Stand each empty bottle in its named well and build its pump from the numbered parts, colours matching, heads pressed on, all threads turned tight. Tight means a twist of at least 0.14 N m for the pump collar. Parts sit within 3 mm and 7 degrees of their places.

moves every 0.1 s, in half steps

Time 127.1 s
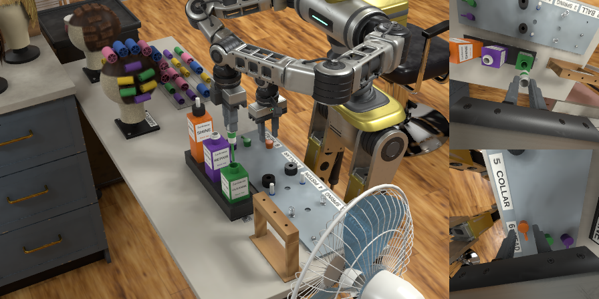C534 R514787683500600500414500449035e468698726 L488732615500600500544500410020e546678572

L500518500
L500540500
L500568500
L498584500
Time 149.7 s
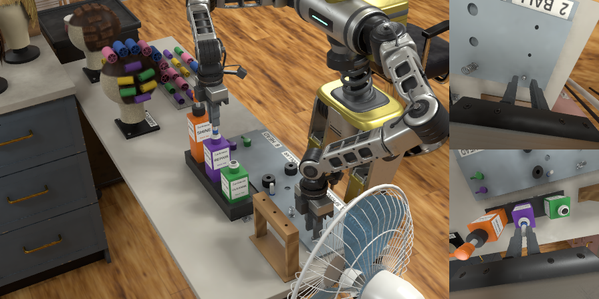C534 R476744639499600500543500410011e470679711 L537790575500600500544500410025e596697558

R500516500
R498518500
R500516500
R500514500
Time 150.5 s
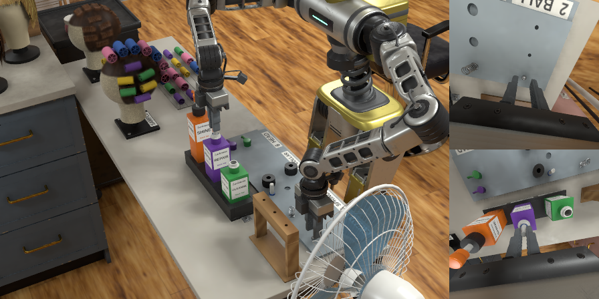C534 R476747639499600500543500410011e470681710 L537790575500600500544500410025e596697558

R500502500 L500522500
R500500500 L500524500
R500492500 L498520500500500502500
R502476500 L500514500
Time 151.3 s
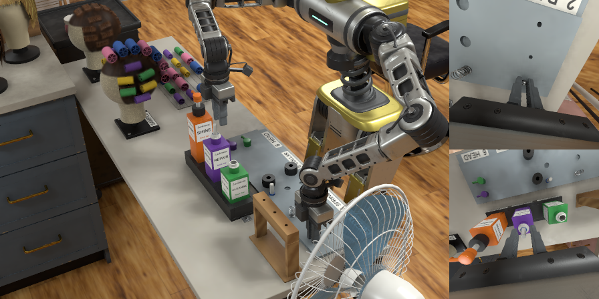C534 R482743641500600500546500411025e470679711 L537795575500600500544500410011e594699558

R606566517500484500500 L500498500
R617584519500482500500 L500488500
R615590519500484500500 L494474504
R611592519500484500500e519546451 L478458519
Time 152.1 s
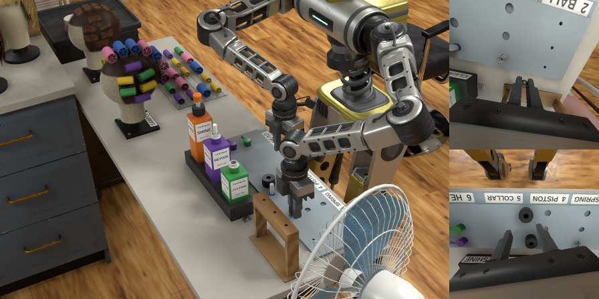C534 R526780648500600500564500424050e478699694 L524779586500600500544500410011e584696558

R516540504 L412430570e402486515
R504522502 L412432570e401476521
R500510500 L410434572
L412438572
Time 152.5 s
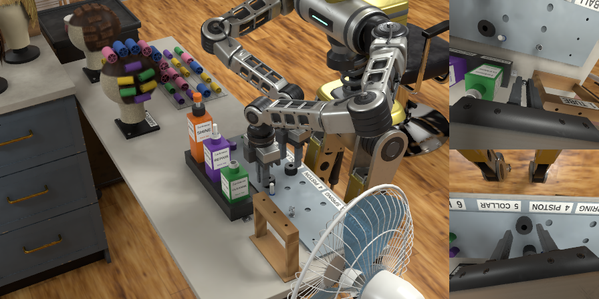C534 R529786648500600500565500424050e479703693 L505764601500600500544500410011e563692562

L416444568
R500500500 L431460554
L451476539
L473494523
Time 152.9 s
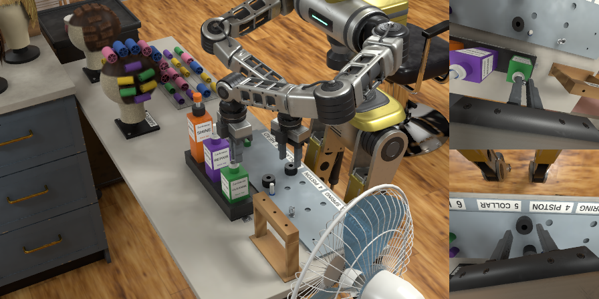C534 R528786648500600500565500424050e479703693 L490755613500600500544500410011e547690571

L488506510
L496510502
L498508500
hold
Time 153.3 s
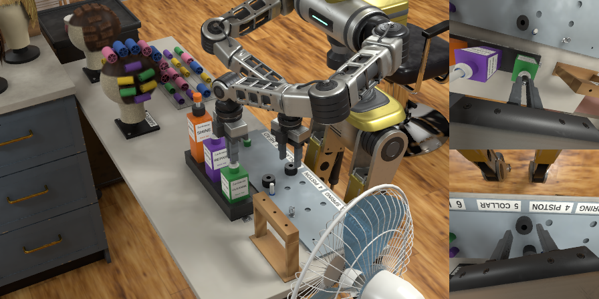C534 R528786648500600500565500424050e479703693 L488756615500600500544500410011e545691572

hold
hold
R502514500 L502506500
R504528500 L502512500
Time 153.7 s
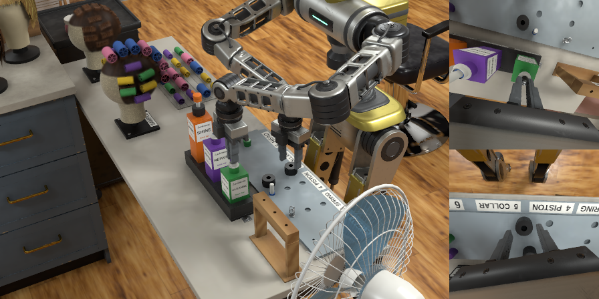C534 R529788648500600500565500424050e480704693 L488757615500600500544500410011e545691572

R502532502 L502512498
R500528500 L500508498500500500514
R500518500
R500508500498500500482 L500498500
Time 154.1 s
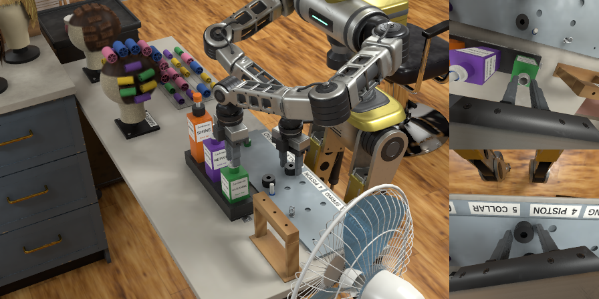C534 R529793648500600500565500424047e481707692 L488759615500600500544500410025e545692572

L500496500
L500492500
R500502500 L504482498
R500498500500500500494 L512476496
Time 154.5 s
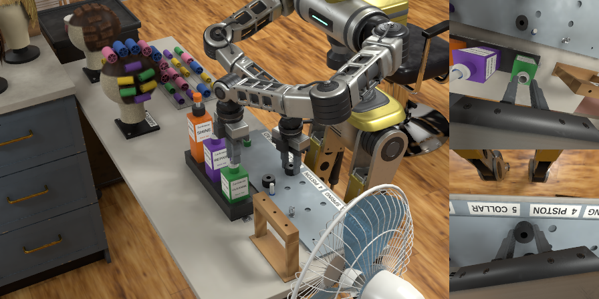C534 R529793648500600499565500424036e481707693 L489756614500600500544500410025e546691572

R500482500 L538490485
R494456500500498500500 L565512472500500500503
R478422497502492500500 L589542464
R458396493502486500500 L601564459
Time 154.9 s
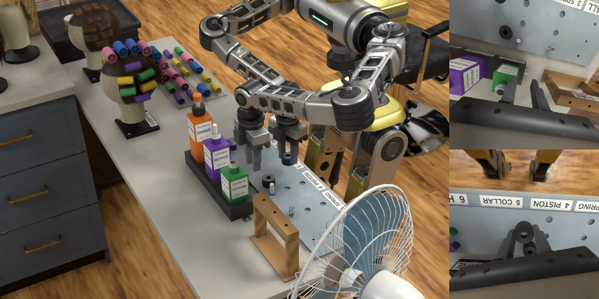C534 R527784648500600500567500426036e478701694 L501759609500600500544500410028e557691565

R438386488500478500500 L603578459
R424386486500472500500 L597582461
R414390486502468500500 L577580470
R408396484502468500500 L553572479e542518493
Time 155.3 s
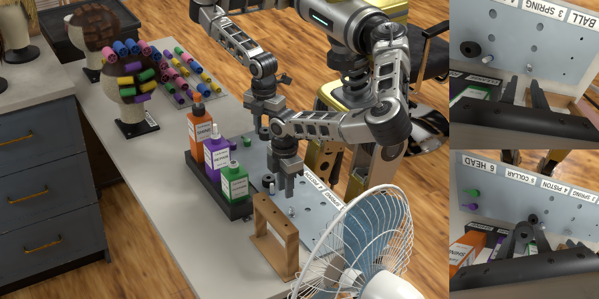C534 R509756645500600500582500443036e472684703 L523778601500600500544500410028e575698559

R404398483500468500500 L530554489e514512500
R404400483500466500500 L512534496
R406402485500466500500 L502518498
R408408484500466500500 L500508500
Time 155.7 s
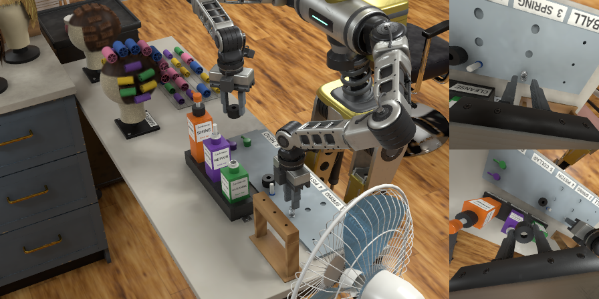C534 R488734641500600499594499465036e471674711 L526785600500600500544500410028e577700559

R422428486500472500500
R444454489500478500500
R466482493500486502500
R484500496500494502500
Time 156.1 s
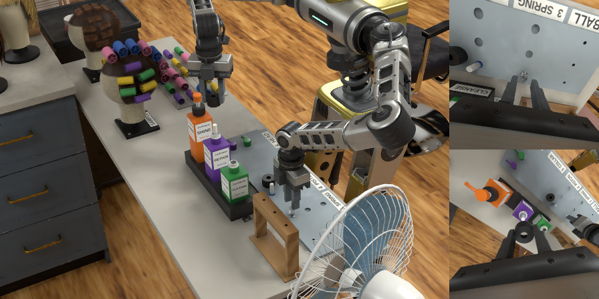C534 R477726639500600499598500478036e471671712 L526785600500600500544500410028e577700559

R494508500
R498508500
hold
hold
hold
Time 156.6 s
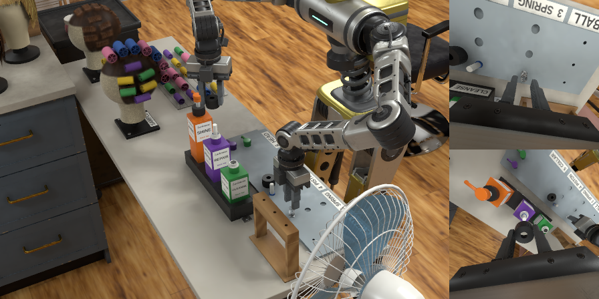C534 R476727639500600500598500479036e471672712 L526785600500600500544500410028e577700559

R502508500500488500500
R502520498500480500500
R500546498500484500500
R500568500500492500500
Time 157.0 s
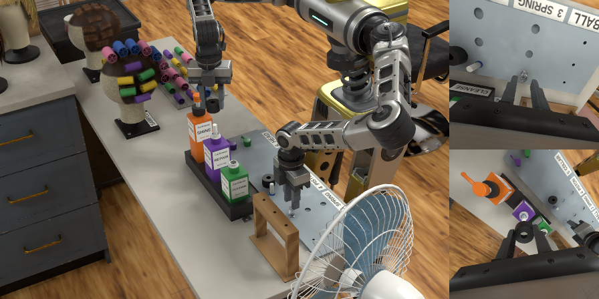C534 R476732639500600500599500488036e471675711 L526785600500600500544500410028e577700559

R500578502
R500576500
R500556500
R500532500
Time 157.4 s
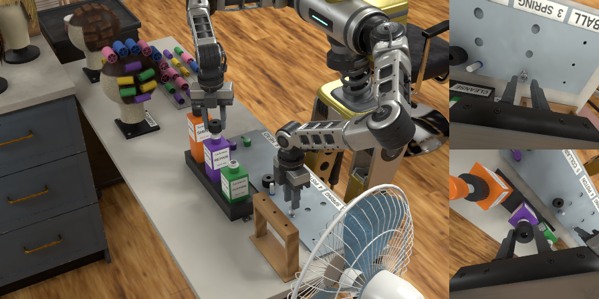C534 R476747639500600500599500490036e470683711 L526785600500600500544500410028e577700559

R498520500
R498518500
R500512500
hold
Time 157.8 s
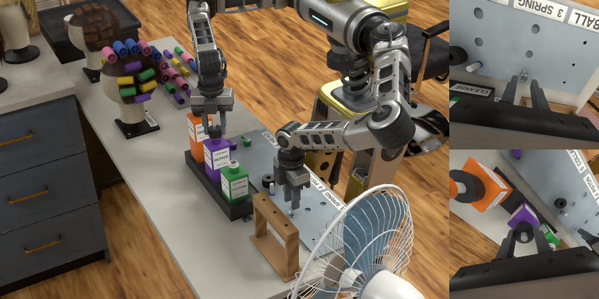C534 R476751639500600500599500490036e470684710 L526785600500600500544500410028e577700559

hold
hold
R498498500502532500500e502488496
R498500500502568500500
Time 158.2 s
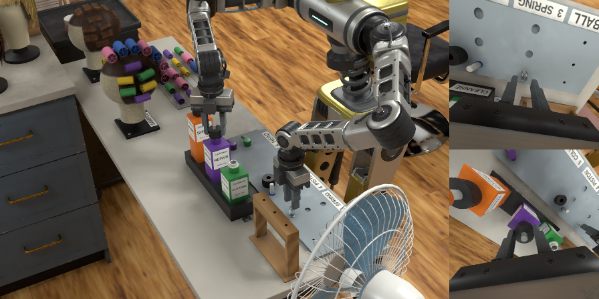C534 R476751639500600500596500473036e470684710 L526785600500600500544500410028e577700559

R498502500500592500500
R500506500500608500500
R500510500500616502500
R500514500500616502500
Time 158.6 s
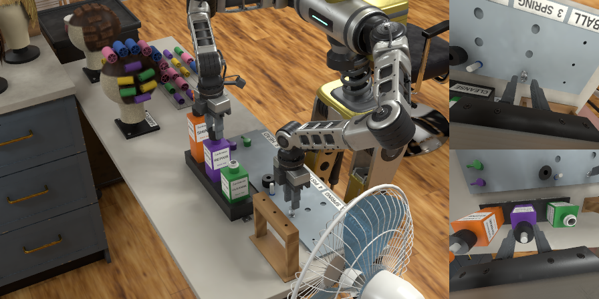C534 R476753639500600500547501412036e470683709 L526785600500600500544500410028e577700559

R500510500500616500500
R500504500500618500500
R502502502500618500500
R502502500500618500500e500492502
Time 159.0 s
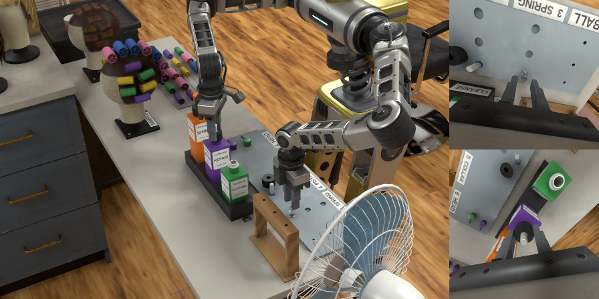C534 R476753639500600500462500408036e470684710 L526785600500600500544500410028e577700559

R500502500500618500500
R500502500500618500500
R502502500498616500500 L500502500
R500502500498616500500e502488498
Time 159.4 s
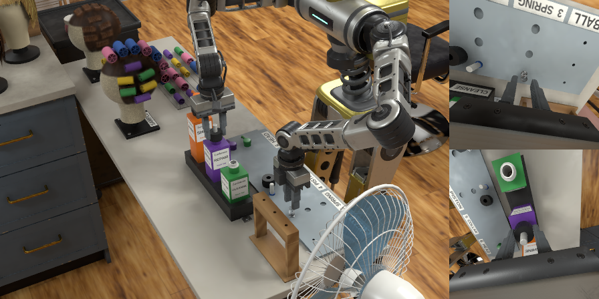C534 R476753640500600500405500470036e470682709 L526785600500600500544500410028e577700559

R500502498500618500500
R500502498500618500500
R500502498498618500500
R500502498498618502500
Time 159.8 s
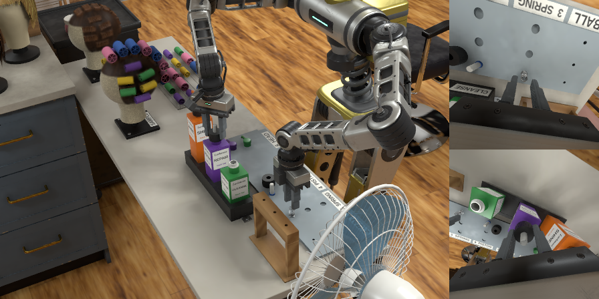C534 R476754639500600500417500555036e471680709 L526785600500600500544500410028e577700559

R500502498500618502500
R500502498500616500500
R498502500498616500500
R498502500498618502500
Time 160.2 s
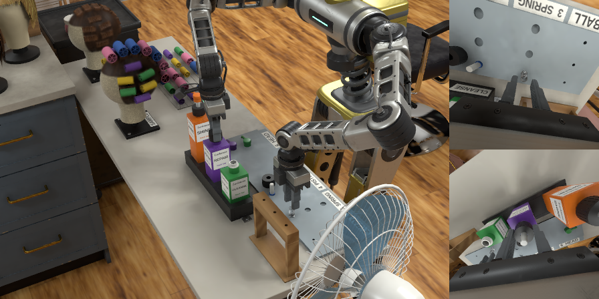C534 R476754639500600500489500599036e471679708 L526785600500600500544500410028e577700559

R498502498500618502500
R498502498500618502500
R498502500500618502500e504482496
R498502500500614500500
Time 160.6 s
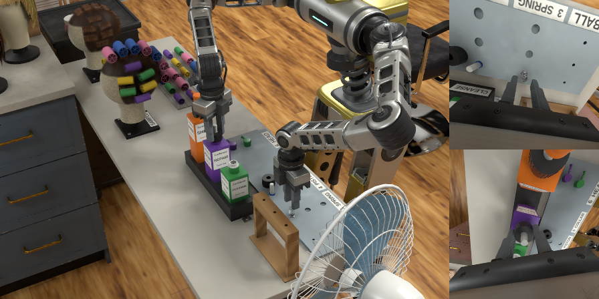C534 R476754639500600500570500572036e471677708 L526785600500600500544500410028e577700559

R498502500500594500500
R498502500500562502510
R500502500500504502500
R500500500500448500500
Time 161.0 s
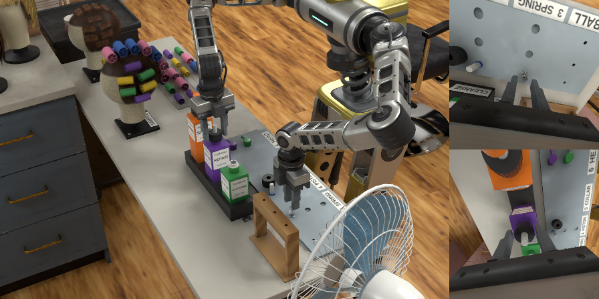C534 R476754639500600500586500552046e472675707 L526785600500600500544500410028e577700559

R500500500500408500500
R500500500500388500500
R500500500500382500500
R500500500500382500500
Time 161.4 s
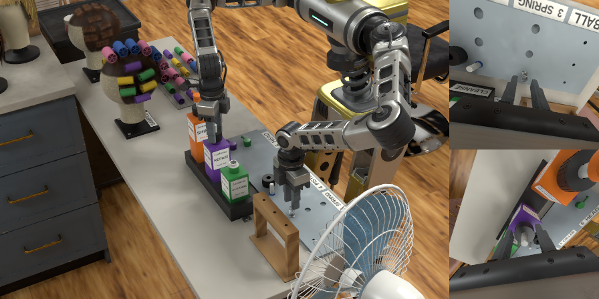C534 R476754639500600500531500595046e471678708 L526785600500600500544500410028e577700559

R500500500500382500500
R500500500500382500500
R500500500500380500500
R500500500500380500500
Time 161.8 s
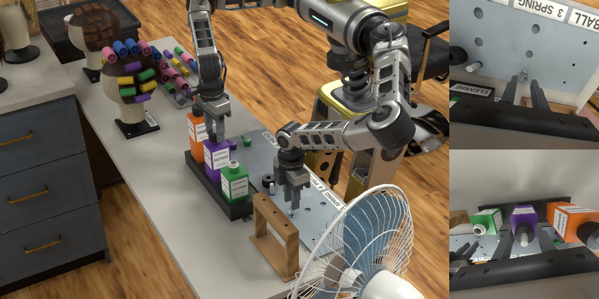C534 R476754639500600500436500577046e470680709 L526785600500600500544500410028e577700559

R500500500500382500500e500500500
R500500500500382500500
R500500500500380500500
R500500500500384500500
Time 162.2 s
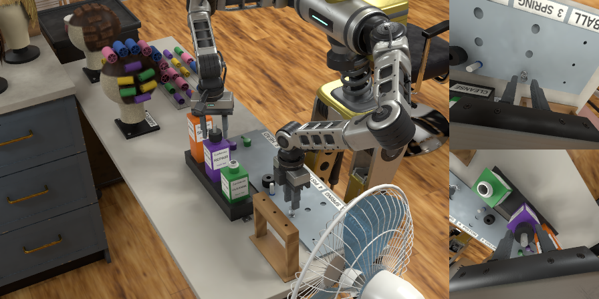C534 R476754639500600500400500499046e470681709 L526785600500600500544500410028e577700559

R500500500500406500500
R500500500500438500485
R500500500500496500500
R500500500500552500500
